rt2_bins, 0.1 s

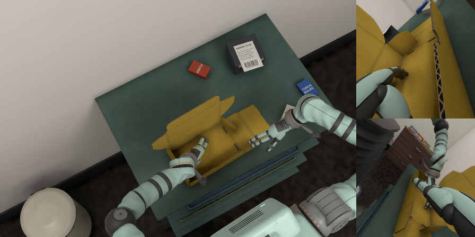R 339 -332 892, 3 10 -99, 29 95 10, 26, tips 55 80 67, 21 118 85, 3 120 93. L 456 -105 776, 1 -1 -100, -52 86 -1, 81, tips 13 32 88, 18 -110 90, 3 -114 89. Base. Camera 37 166 2469, 33 -16 -93, -56 -82 -5

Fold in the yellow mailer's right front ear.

0 128 128 128 128 128 128 140 111 108 135 127 122 131 129 115 113 128 128 128 128 128 128 0 129 128 129 128 128 128 128 129 128 128 128 128
